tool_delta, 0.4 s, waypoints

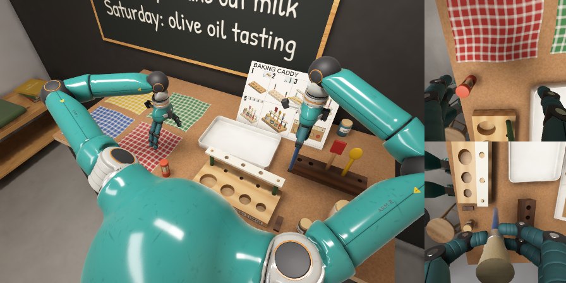R 270 544 538, 0 100 0, 45 0 89, 12, tips 0 -17 129, 12 12 130, -12 12 131. L -182 682 714, -1 100 0, 58 1 81, 126, tips 0 75 145, 12 -74 147, -12 -74 147. Base. Camera 828, 0 71 70, 100 0 0

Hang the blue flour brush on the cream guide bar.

R587466507501501500488t500509496i500494497m500491495 L500500500 B500500500
